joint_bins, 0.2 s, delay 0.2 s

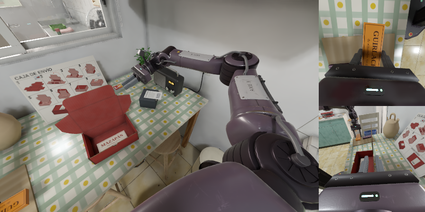R joints 98 53 -106 72 -27 69 61, 600 -170 255, -2 95 -33, 100 2 -2, 20. L joints 112 82 -117 103 -77 15 26, 420 385 87, 2 -26 -97, -100 -8 0, 55. Torso joints 629. Base. Camera 121 -44 592, 58 -39 -72, -56 -83 0

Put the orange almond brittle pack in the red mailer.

128 128 128 128 128 128 128 46 125 104 130 130 138 131 151 123 129 128 128 128
